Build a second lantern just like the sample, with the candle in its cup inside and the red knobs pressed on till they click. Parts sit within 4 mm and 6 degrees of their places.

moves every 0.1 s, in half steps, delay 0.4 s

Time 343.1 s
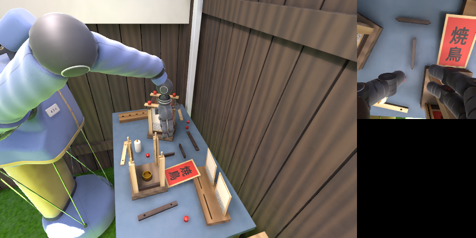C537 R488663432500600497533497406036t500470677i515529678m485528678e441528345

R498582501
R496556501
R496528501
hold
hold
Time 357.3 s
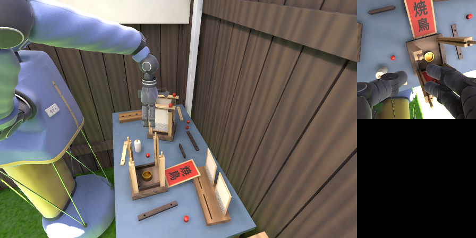C537 R473631415499599488496488401028t500474676i515525679m485525678e420512333

R540536533502538496500
R542544532502538496500
R543550534503538498500e546546524
R541556535503536498500
R541562535502536496500
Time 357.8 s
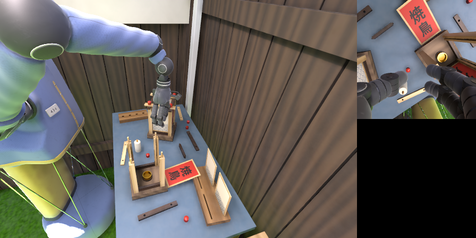C537 R485636424495599491461490409028t500474676i515525679m485525678e431518341

R542568532502538496500
R542574532502538496500
R542582532502538496500
R540590533501536494500e547572526
R537596533501534494500e545574527
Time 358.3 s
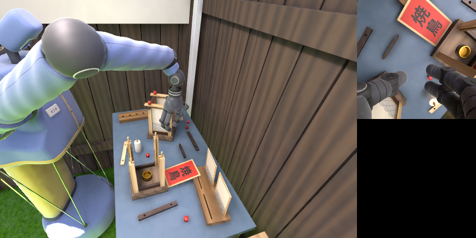C537 R498652433494600494431492428028t500474676i515525679m485525678e443531349

R535598529502534496500e543578524
R530600525502528496500
R524596520501522494500
R515580514501514494500e528578505
R506558508501508497500
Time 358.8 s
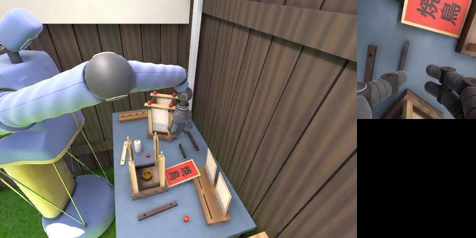C537 R509676441495600497410494456028t500474676i515525679m485525678e456549356

R499530503
R498508501
hold
hold
R500518500
